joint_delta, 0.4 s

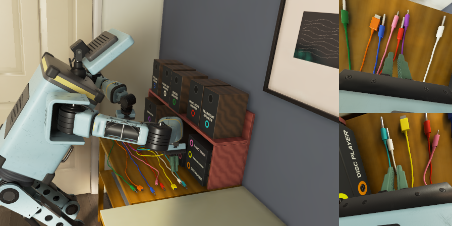R joints 114 31 -98 89 -106 97 -29, 546 -228 795, -1 -36 -93, -100 3 0, 8. L joints 115 55 -102 116 70 -96 153, 450 336 795, 0 37 -93, 100 -1 0, 12. Torso joints 360. Base. Camera -69 -1401 1537, 41 85 -33, 91 -40 9

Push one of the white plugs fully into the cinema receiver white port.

R482493493487486482501501 L477491494487480518505500 B500500500
